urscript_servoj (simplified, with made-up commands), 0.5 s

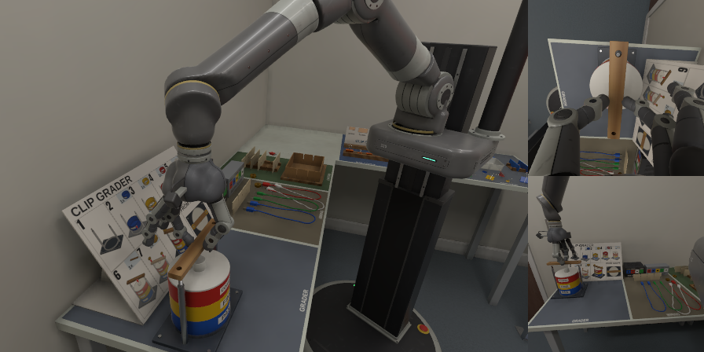R joints 12 52 2 72 -20 66 32, 727 -127 218, 0 0 -100, 51 -86 0, 21, tips 0 -23 176, 30 94 176, 0 20 178, -30 98 176. Torso joints 870. Base. Camera 1002 323 601, -65 -64 -42, -72 69 5
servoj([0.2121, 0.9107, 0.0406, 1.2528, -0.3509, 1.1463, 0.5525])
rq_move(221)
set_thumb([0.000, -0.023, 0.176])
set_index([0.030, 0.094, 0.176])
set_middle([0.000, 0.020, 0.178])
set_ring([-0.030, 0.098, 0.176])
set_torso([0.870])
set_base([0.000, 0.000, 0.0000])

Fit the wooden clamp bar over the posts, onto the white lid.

servoj([0.2138, 0.9506, 0.0394, 1.2578, -0.3346, 1.0922, 0.5692])
rq_move(245)
set_thumb([0.000, -0.014, 0.172])
set_middle([0.000, 0.007, 0.173])
set_ring([-0.030, 0.098, 0.175])
set_base([0.000, 0.000, -0.0002])
